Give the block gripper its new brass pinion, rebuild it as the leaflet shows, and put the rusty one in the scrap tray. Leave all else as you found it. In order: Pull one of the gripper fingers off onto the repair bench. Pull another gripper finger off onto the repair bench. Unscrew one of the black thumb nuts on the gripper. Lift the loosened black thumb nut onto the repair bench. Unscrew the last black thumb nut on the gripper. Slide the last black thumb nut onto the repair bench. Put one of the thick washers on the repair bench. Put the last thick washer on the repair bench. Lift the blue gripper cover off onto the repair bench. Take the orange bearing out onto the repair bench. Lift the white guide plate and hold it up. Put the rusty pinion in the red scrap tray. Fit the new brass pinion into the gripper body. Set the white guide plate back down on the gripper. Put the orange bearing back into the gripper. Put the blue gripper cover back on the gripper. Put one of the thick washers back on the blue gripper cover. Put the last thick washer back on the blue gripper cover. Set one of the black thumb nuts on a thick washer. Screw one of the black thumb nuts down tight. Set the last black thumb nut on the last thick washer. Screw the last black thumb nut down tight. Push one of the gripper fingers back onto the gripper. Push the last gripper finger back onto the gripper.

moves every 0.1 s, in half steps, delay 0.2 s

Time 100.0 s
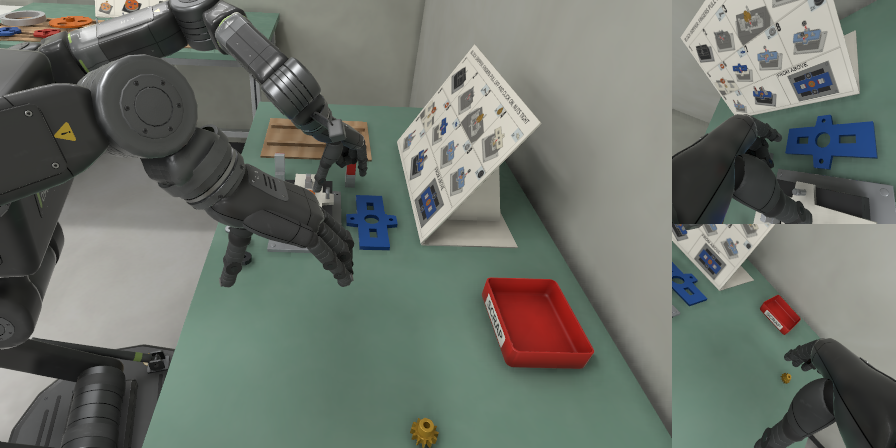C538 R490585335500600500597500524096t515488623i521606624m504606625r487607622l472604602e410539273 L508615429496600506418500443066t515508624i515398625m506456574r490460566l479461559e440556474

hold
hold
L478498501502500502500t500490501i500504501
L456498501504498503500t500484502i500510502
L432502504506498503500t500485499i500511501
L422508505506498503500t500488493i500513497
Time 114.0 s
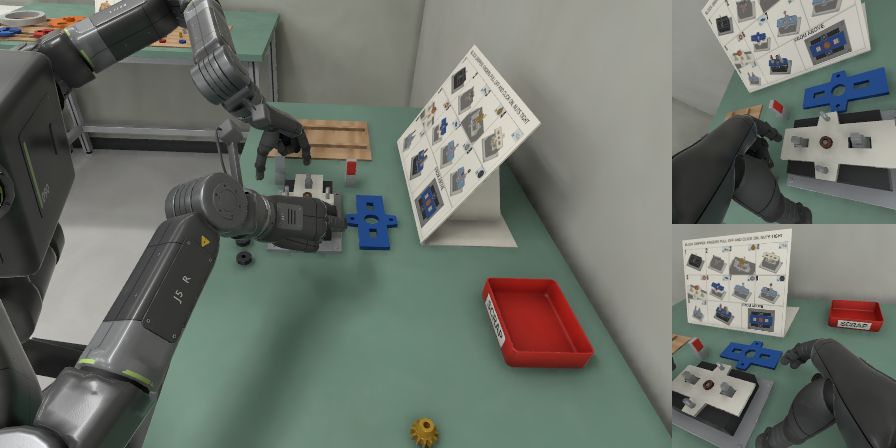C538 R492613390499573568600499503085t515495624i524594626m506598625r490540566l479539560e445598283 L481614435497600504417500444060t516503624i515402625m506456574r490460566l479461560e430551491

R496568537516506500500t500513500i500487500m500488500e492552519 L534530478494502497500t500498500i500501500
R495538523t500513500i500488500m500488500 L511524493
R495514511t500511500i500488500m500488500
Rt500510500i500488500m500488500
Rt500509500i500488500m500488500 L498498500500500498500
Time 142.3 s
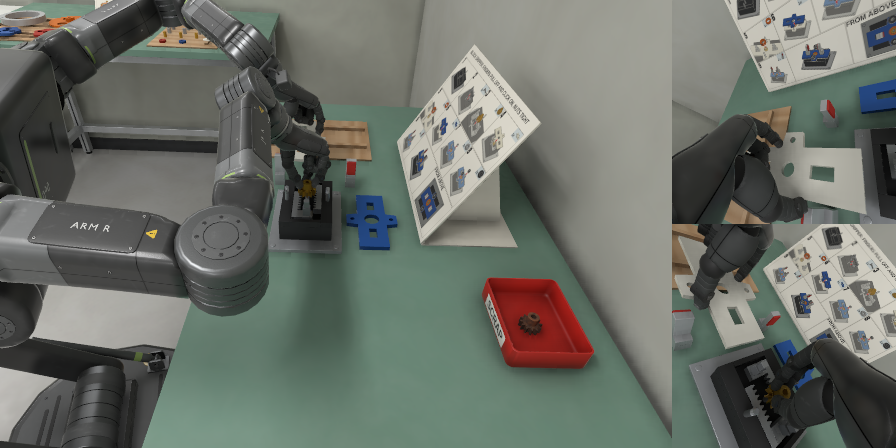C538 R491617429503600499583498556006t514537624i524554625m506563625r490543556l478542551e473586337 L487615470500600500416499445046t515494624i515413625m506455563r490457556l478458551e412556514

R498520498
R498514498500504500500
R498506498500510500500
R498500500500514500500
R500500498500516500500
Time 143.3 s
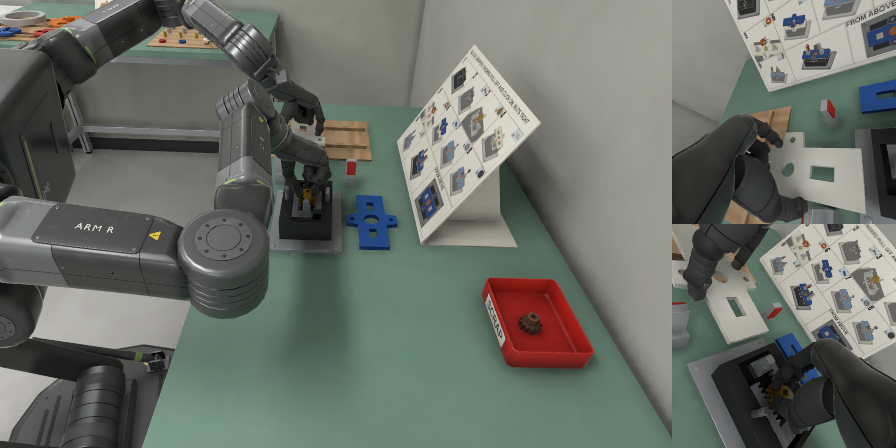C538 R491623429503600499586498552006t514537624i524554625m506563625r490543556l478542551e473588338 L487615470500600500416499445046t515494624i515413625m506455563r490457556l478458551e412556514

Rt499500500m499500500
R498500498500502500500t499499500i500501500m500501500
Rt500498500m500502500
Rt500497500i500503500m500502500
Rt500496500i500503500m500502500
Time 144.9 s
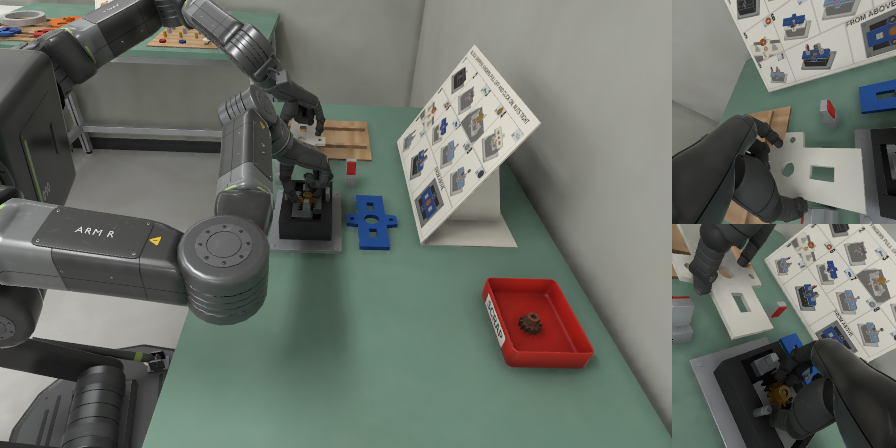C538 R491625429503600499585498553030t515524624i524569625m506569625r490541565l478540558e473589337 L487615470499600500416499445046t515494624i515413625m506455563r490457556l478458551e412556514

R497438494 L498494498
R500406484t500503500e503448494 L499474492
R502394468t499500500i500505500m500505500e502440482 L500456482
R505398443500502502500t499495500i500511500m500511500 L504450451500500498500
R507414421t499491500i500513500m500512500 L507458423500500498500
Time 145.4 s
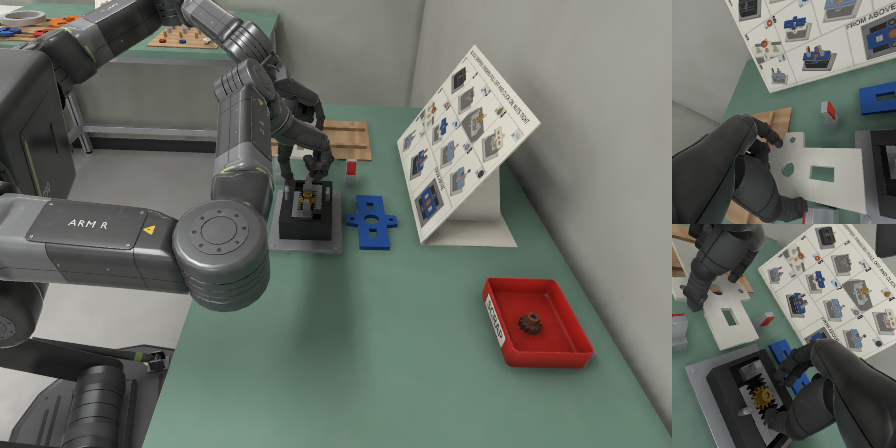C538 R491611427503600499585498553034t516520625i524569625m506569625r490540566l479539559e473583337 L487612469500600500416500445046t515494624i515413625m506455563r490457556l478458551e412556514

R510438398500502502500 L510470400500500496500
R512460386500502502500t500496500i500504500 L512486396e555480435
R512480380500502502500 L510498396498500496500e554486431
R512492380500502502500 L508506398e552492429
R510498382500502502500 L509524406498500496500e550508433
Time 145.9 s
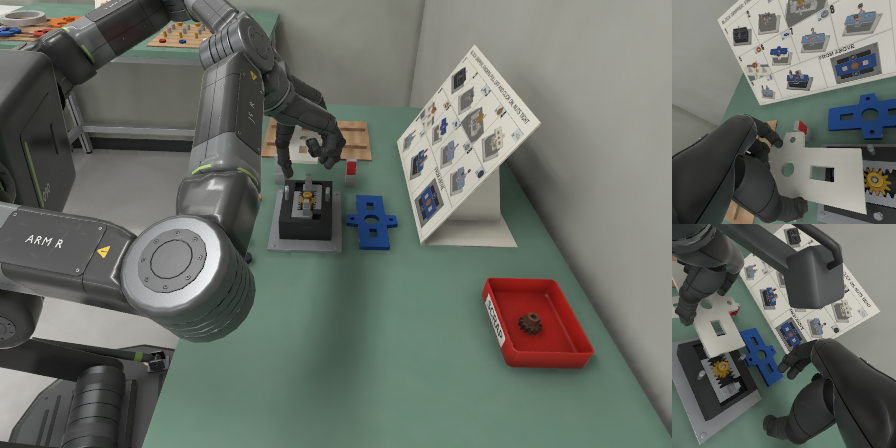C538 R494595404502600500586499552055t515512625i524582625m506582625r490540566l479539559e471575320 L490605448502600499416501445046t515494624i515413625m506455563r490457556l478458551e422550502

R510498384500502502500 L508540418498500496500e545514438
R510498398500502502500 L504550447498500496500
R509496420500502502500 L499548474
R503498457 L497532494498500498500
L498512502t502483500i501515499
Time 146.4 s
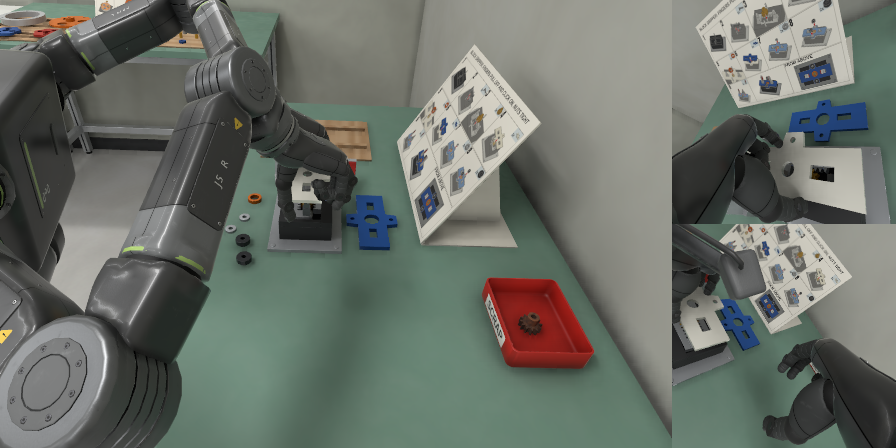C538 R497594375500600501587499550055t515512625i524582625m506582625r490540566l479539559e458578295 L492614428504600498416502445046t515494624i515413625m506455563r490457556l478458551e433551486

hold
hold
hold
hold
hold
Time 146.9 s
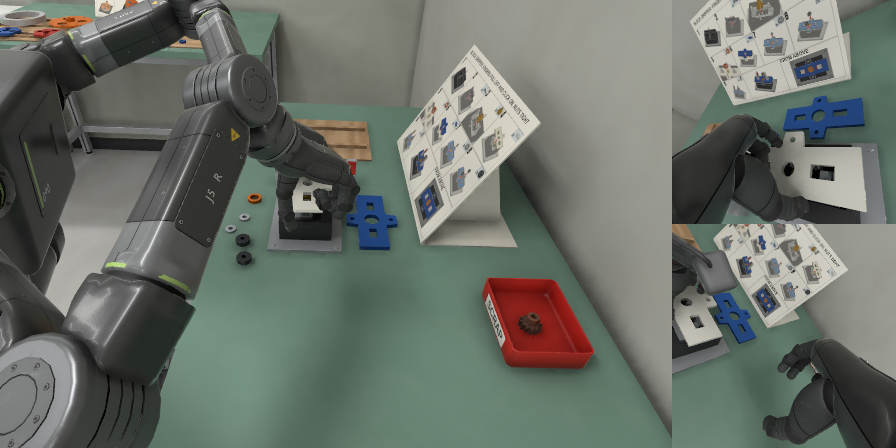C538 R497594372500600500587500550055t515512625i524582625m506582625r490540566l479539559e455579291 L492617428505600497416502445046t516494625i515412625m506455563r490457556l478458551e434554486

R496498502 L497496504
hold
hold
hold
L498500502500502502500t500484499
L496502502500504502500
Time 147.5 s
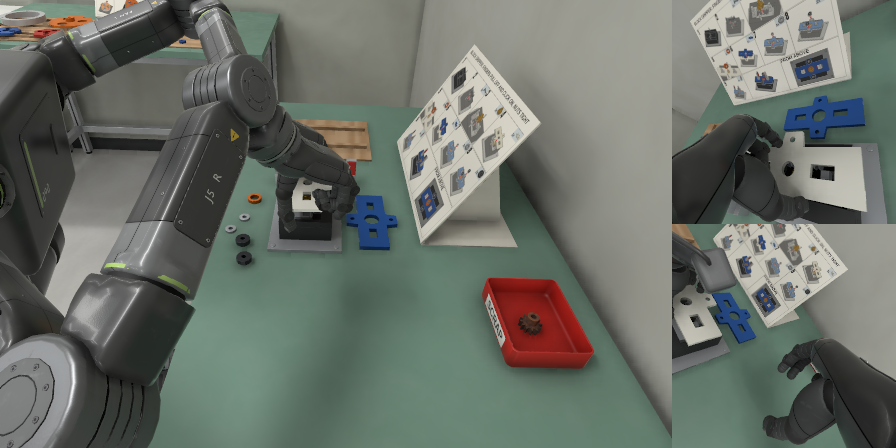C538 R497594372500600500587500550055t515512625i524582625m506582625r490540566l479539559e455579291 L492617428505600497416502445046t516494625i515412625m506455563r490457556l478458551e434554486

L497510504500504502500
L496518502
L498522502
L498522500
L498520500
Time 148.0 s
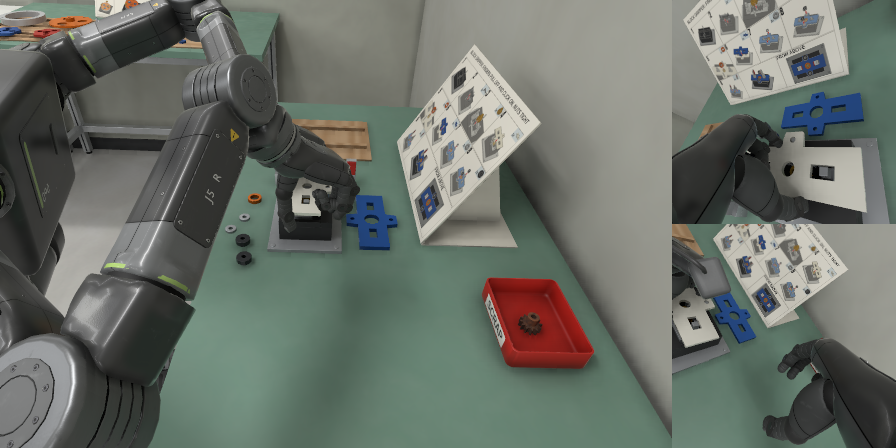C538 R497594372500600500587500550055t515512625i524582625m506582625r490540566l479539559e455579291 L492620429503600497415501447046t516494625i515412625m506455563r490457556l478458551e434555487

L496520500t500488500i501512500
L498512502t500496500i500504500
Lt500501500i500499500
Li500499500
Lt500502500i500498500
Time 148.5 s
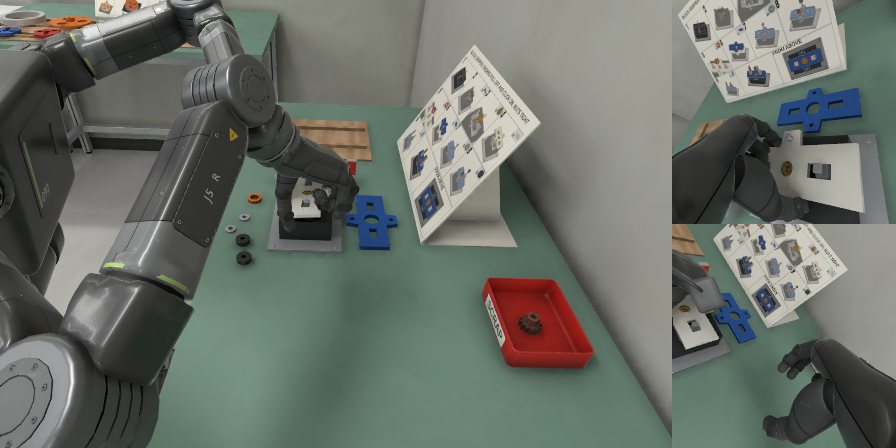C538 R497594372500600500587500550055t515512625i524582625m506582625r490540566l479539559e455579291 L492624428504600497415502447047t516495624i515412625m506455563r490457556l478458551e435558487

Lt500502500i500498500
R496496502 Lt500504500i500496500
Lt500505500
hold
Lt500503500
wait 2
L496492502488498499500t500499500
L497488504480498500500t499497500i501505500m500501512r500502510l501503509
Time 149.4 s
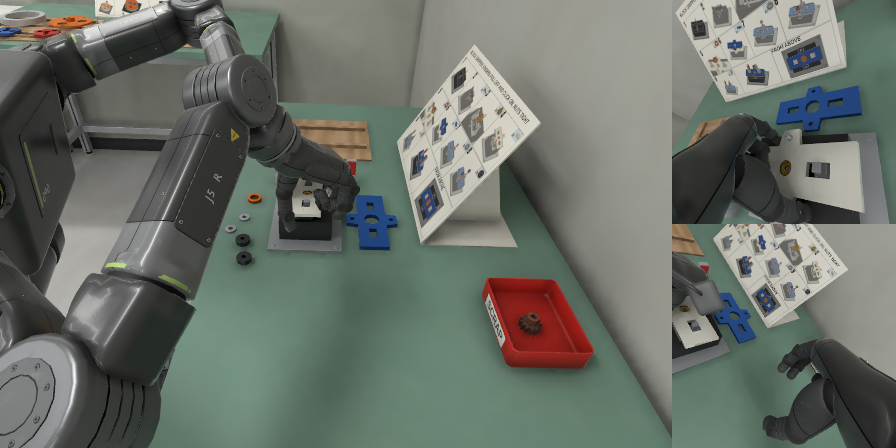C538 R497594372500600500587500550055t515512625i524582625m506582625r490540566l479539559e455579291 L492625429503600497415501447056t516502624i515407625m506455563r490457556l478458551e436559487

L498488504482498500500t499495500i500507500
L498494502t499495500i500507500m500501509l501502507
Lt500495500i500502501r500500503
Lt499495500
Lt500496500i501508500
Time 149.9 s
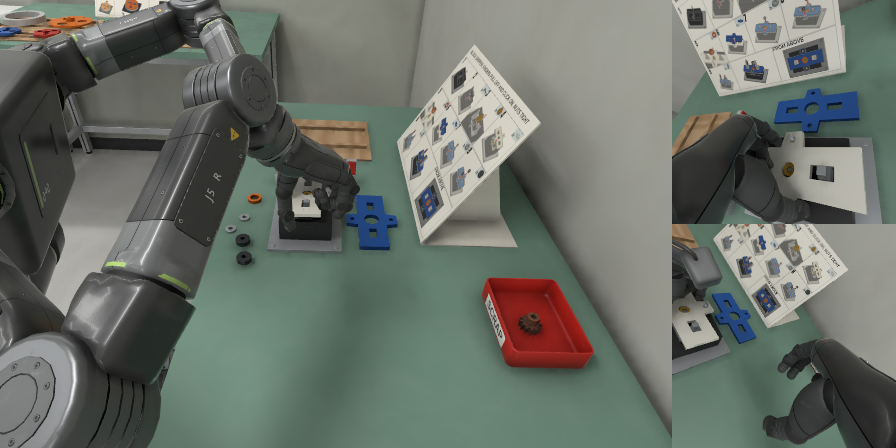C538 R497594372500600500587500550055t515512625i524582625m506582625r490540566l479539559e455579291 L492623429503599487416496446049t515498624i515411625m506456574r490459565l479461560e433560491

Lt500491501i501514500m500500497r500500497l500500498
Lt501487500i501519499l501500497
L498498500502500502500t500486500m500500497r500500497
L498492498515500504500m500500497r500500497l501499497e511480471
L500488496527498505500i501516499m500500497r500500497
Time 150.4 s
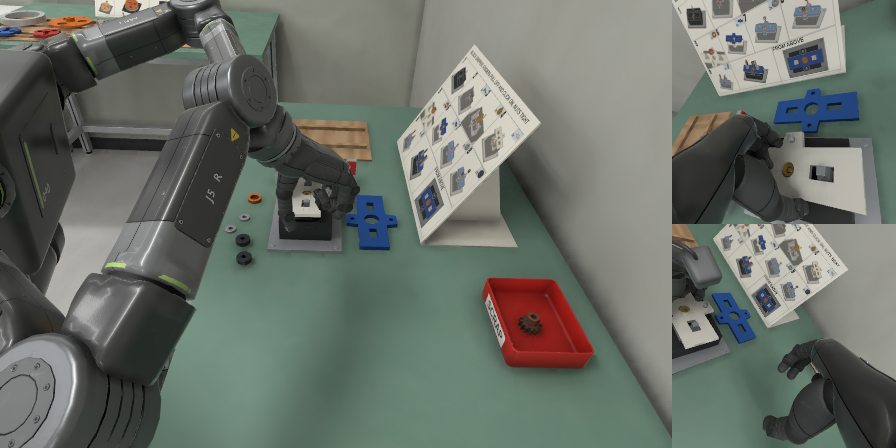C538 R497595372500600500587500550055t515512625i524582625m506582625r490540566l479539559e455579291 L492623429503599487416496446046t515496625i515413625m506457572r490460564l479461558e433560491

L500488496523496503500m500500497l500500498
Lt501486500m500500497r500500497l500500498
L498500502
L496504502500500500500m500500497r500499497l500499498
L496508502
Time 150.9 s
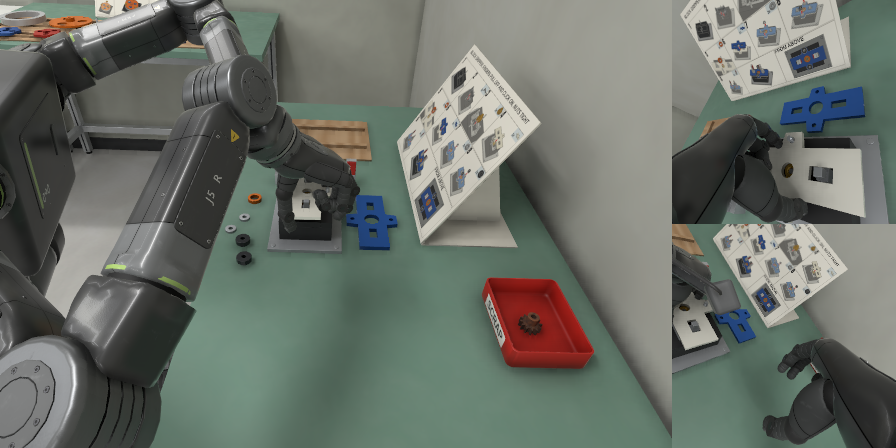C538 R497595372500600501587500550055t515512625i524582625m506582625r490540566l479539559e455579291 L492622428500600500417500444046t514495625i515413625m506456567r490460560l479461555e436556484

L496508500
L496510500500502500500m500499498r500499498l500499498
L496510500t502489500i501512500m500499499r500499499l500499499
L496510500t501497500i501504500l500500501
Lt500501500i500499500m500501501r500501501l500501501
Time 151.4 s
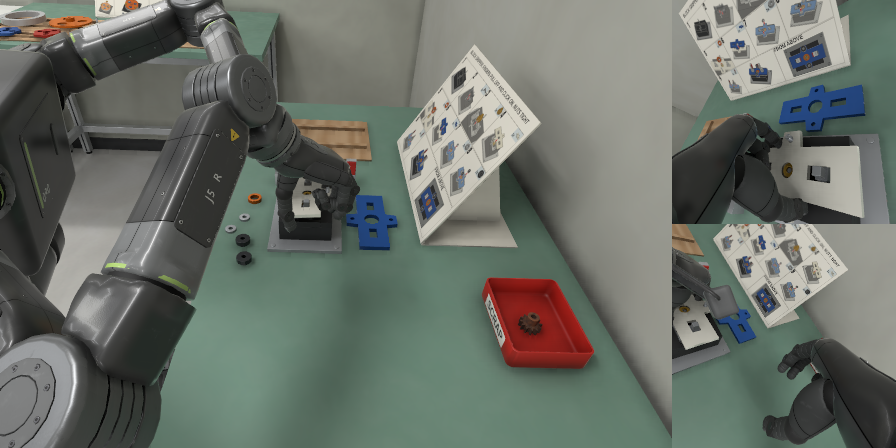C538 R497594372500600500587500550055t515512625i524582625m506582625r490540566l479539559e455579291 L492623428500600500417501445046t515495625i515414625m506456564r490459557l478459552e436557484

Lt500502500i500499500
Lt500503500i500499500
Lt500503500i500498500
Lt500504500i500497500
Lt499504500
hold
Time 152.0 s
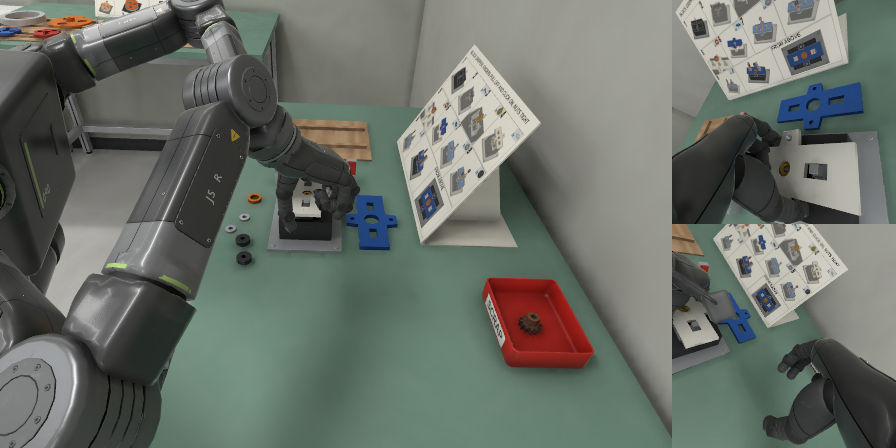C538 R497594372500600500587500550055t515512625i524582625m506582625r490540566l479539559e455579291 L492625428500600500416500445050t515498624i515410625m506457564r490459557l478460552e437558484

Lt500501500i501498500
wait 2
Lt500499500
L498498502
L500492502
L502488502i499501500
L506488501i499499500m500500502r500500502l501500502
L508494501t501498500m500500506r500500504
L506500501i500499500m500500506r500501504l501501505
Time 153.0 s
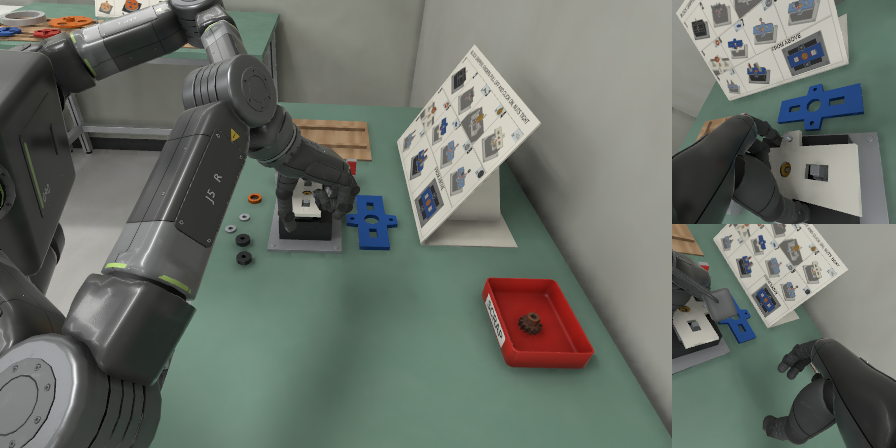C538 R497594372500600500587500550055t515512625i524582625m506582625r490540566l479539559e455579291 L492624428500600500416500445054t514501624i515407625m506457564r490459557l478460552e437557484

L500504502m500500505r500502503
L498504502m500500503r500500502l500501504
L498504502m500500502r500500502l500500502
L498504502
Lr500500502
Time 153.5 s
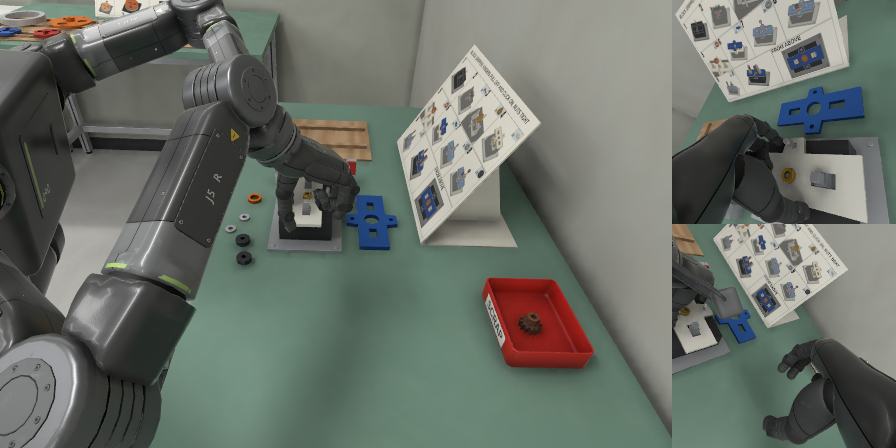C538 R497594372500600500587500550055t515512625i524582625m506582625r490540566l479539559e455579291 L494624428500600500416500445053t515500624i515407625m506457571r490461562l479461558e437558484

Lt500499500
hold
hold
L494470503502500500500t501498501
L485444508504498502500t501497501
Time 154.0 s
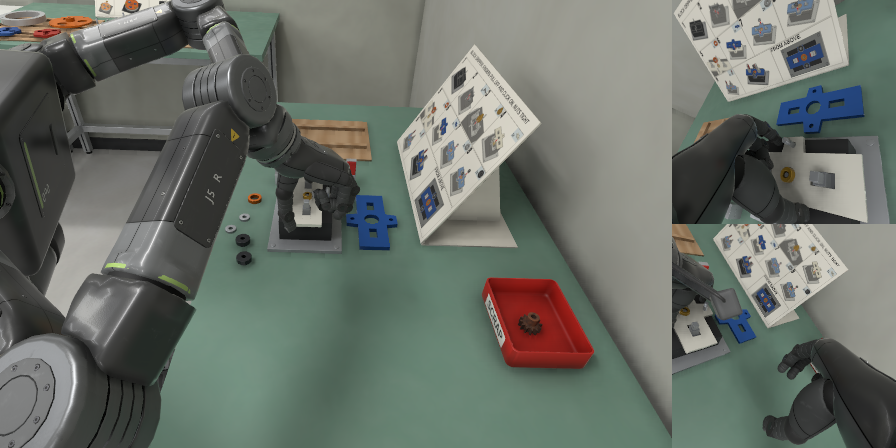C538 R497595372500600500587500550055t515512625i524582625m506582625r490540566l479539559e455579291 L494625428500600500416500445055t514501624i515407625m506457572r490460565l479461559e437558484

L456436523506498503500e474454519
L428454539506498503500t501500500m500500501
L422484542506498503500t500501499r500500501l500500501
L438510536505498505500m500500501
L466514520t500501500
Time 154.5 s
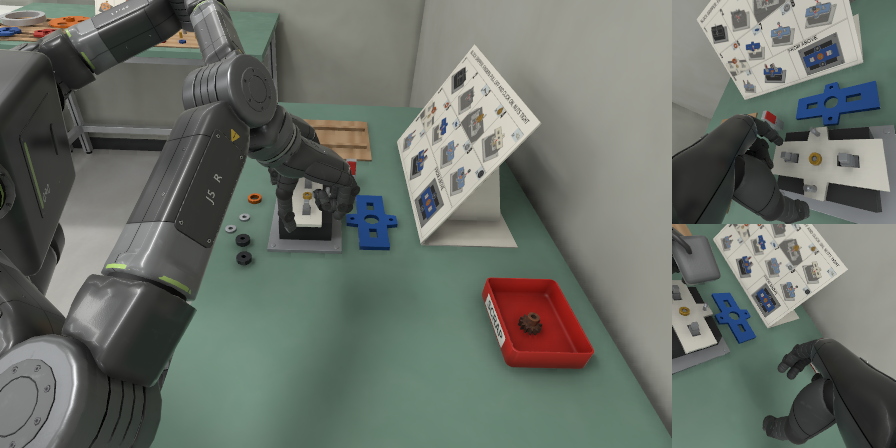C538 R497594372500600501587500550055t515512625i524582625m506582625r490540566l479539559e455579291 L484614434498600504417501444053t515499625i515406625m506457573r490460565l479461559e432551488

L487506508m500500501
hold
hold
hold
hold
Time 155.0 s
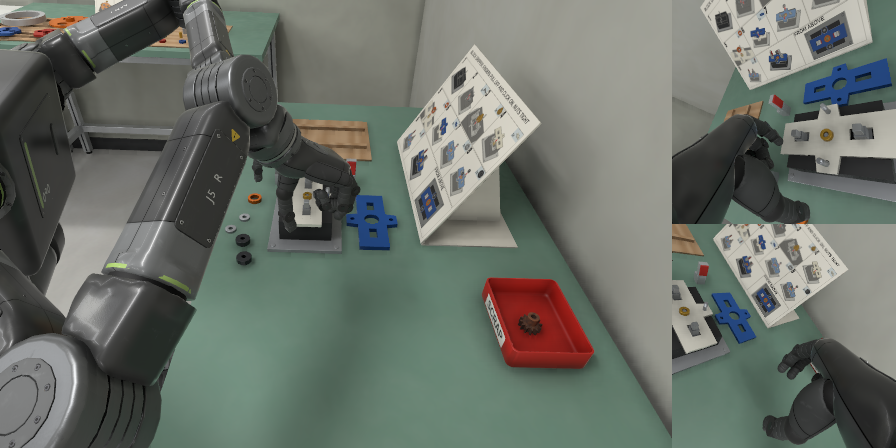C538 R497595372500600500587500550055t515512625i524582625m506582625r490540566l479539559e455579291 L478616437496600506417500444054t515500625i515406625m506457574r490460566l478461560e430551492

Lt500503500i500496500
Lt500507500i500492500
Lt500510499i501490499
Lt500509498i501493498
hold
hold
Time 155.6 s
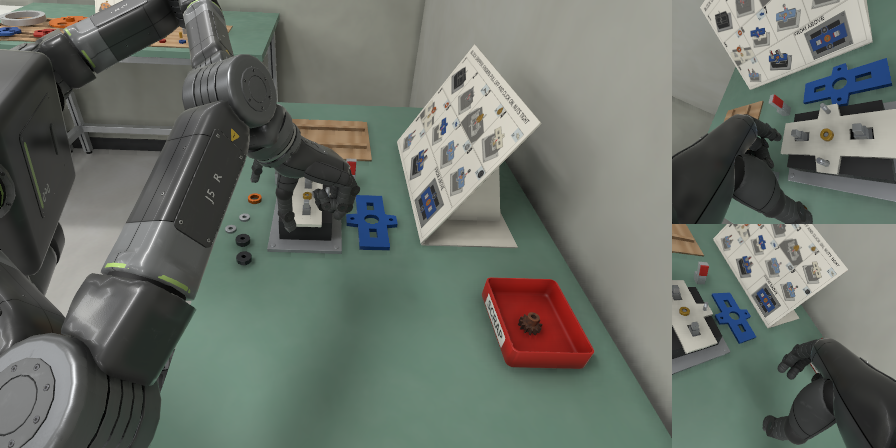C538 R497594372500600500587500550055t515512625i524582625m506582625r490540566l479539559e455579291 L478616437496600506417500443067t515509624i515397625m506457574r490460566l478461560e430551492

Lt500501500
hold
hold
L479500511502500500500t500494502i499500500
L458502523504498502500t500489501i499506500
L440516535t500489501i500511500
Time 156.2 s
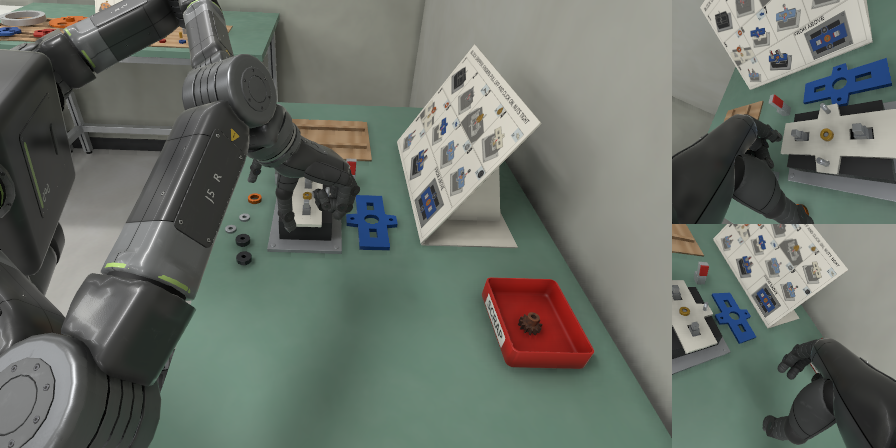C538 R497594372500600500587500550055t515512625i524582625m506582625r490540566l479539559e455579291 L478616437496600506417500444070t515512623i516399625m506457574r490460566l478461560e430551492

L434534538502498504500t500489500i500510498e480506531
L442560533504498503500t500491495i500510490
L458574523504498503500t500489489i501512483
L479572511504498503500t501488483i501511485
L491558505t501490486i501508491
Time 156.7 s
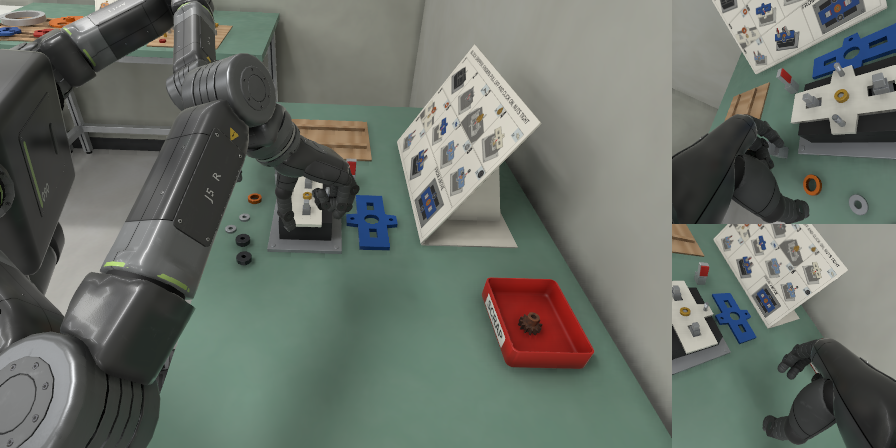C538 R497594372500600500587500550055t515512625i524582625m506582625r490540566l479539559e455579291 L465623445494599509418500442047t515496624i515413623m506457574r490460566l478461560e426552498

L496532500502500502500i500503497
Lt500497497i500502499
Lt500498499
Lt500497500i501503500m500500499r500499499l500500499
Lt500498500i500501500m500499500r500499500l501500500
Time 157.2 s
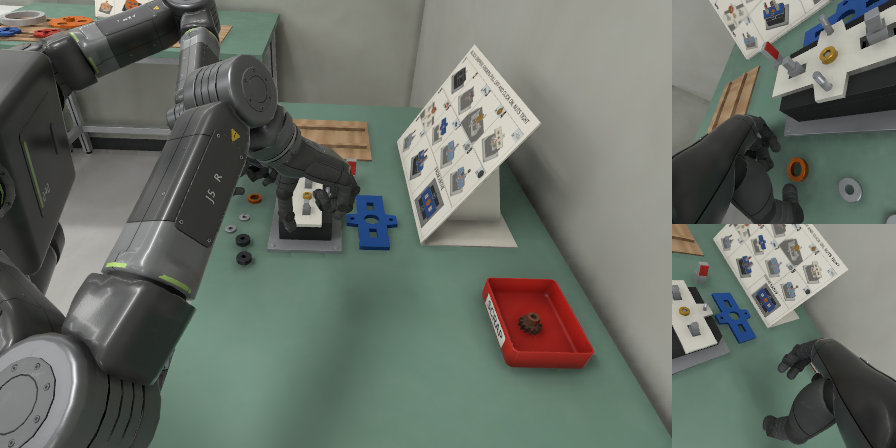C538 R497595372500600500587500550055t515512625i524582625m506582625r490540566l479539559e455579291 L462636446492599511419500442027t516482607i516425607m506457574r490460566l478461560e429559498

L500504502t500498500i500502500
L500516500t501500500i500499500
L498526500t500501500
L498532500t500501500
L498526502e507512493
